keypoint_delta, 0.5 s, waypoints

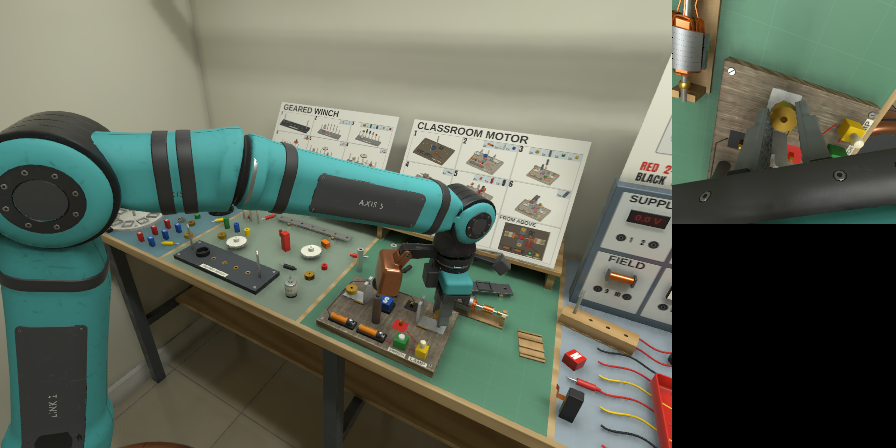R 211 501 538, 0 100 0, 1 0 -100, 23. Camera 558, 0 49 87, 100 -1 0

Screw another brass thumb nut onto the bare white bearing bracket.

R499508502500501477500500522
